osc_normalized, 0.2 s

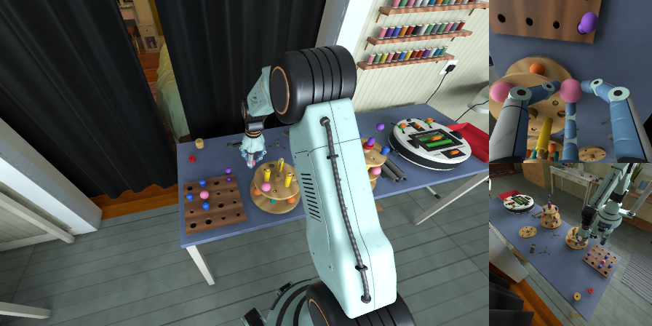R 507 -142 138, 1 0 -100, 76 -65 1, 32, tips 0 -26 147, 22 14 146, -18 11 146. Base. Camera 40 170 745, 58 -34 -74, -51 -86 0

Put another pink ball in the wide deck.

[-0.115, -0.266, 0.011, -0.012, -0.002, 0.062, 0.75, 0.000, -0.006, 0.006, 0.017, 0.012, 0.012, -0.019, 0.012, 0.013, 0.000, 0.000, 0.000]
